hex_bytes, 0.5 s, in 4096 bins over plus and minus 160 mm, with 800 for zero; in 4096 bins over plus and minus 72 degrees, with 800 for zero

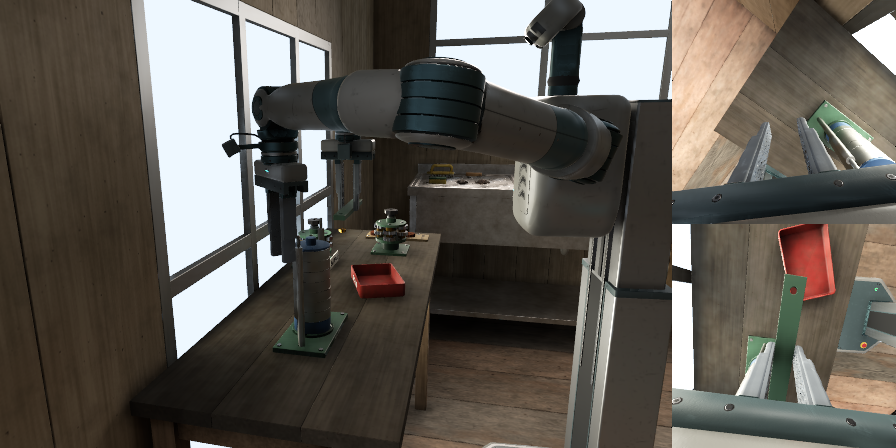R 29 244 1239, 1 100 1, 97 0 -25, 27. L -101 258 873, 0 100 0, -51 0 86, 40. Base. Camera 1323, 0 23 97, 100 1 0

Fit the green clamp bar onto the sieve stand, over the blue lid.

26365A78B800800800FF88047FD802800800800B0F800800800
